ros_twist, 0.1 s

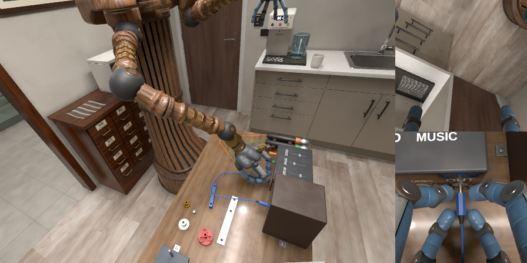R 852 -251 53, 62 14 -77, -38 -81 -45, 33, tips 0 -27 179, 27 0 179, 0 25 179, -25 0 179. L 469 568 528, 0 0 -100, 0 -100 0, 195, tips 0 110 179, 110 0 179, 0 -110 179, -110 0 179. Base. Camera 985 -786 754, -53 56 -63, 77 62 -10

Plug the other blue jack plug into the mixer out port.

right_twist: {linear: {x: -0.015, y: -0.002, z: 0.001}, angular: {x: 0.02, y: -0.04, z: 0.04}}
right_gripper: {position: 0.033}
right_thumb: {thumb_x: 0.000, thumb_y: 0.000, thumb_z: 0.000}
right_index: {index_x: 0.000, index_y: 0.000, index_z: 0.000}
right_middle: {middle_x: 0.000, middle_y: 0.000, middle_z: 0.000}
right_ring: {ring_x: 0.000, ring_y: 0.000, ring_z: 0.000}
left_twist: {linear: {x: 0.000, y: 0.000, z: 0.000}, angular: {x: 0.00, y: 0.00, z: 0.00}}
left_gripper: {position: 0.195}
left_thumb: {thumb_x: 0.000, thumb_y: 0.000, thumb_z: 0.000}
left_index: {index_x: 0.000, index_y: 0.000, index_z: 0.000}
left_middle: {middle_x: 0.000, middle_y: 0.000, middle_z: 0.000}
left_ring: {ring_x: 0.000, ring_y: 0.000, ring_z: 0.000}
cmd_vel: {linear: {x: 0.000, y: 0.000}, angular: {z: 0.00}}
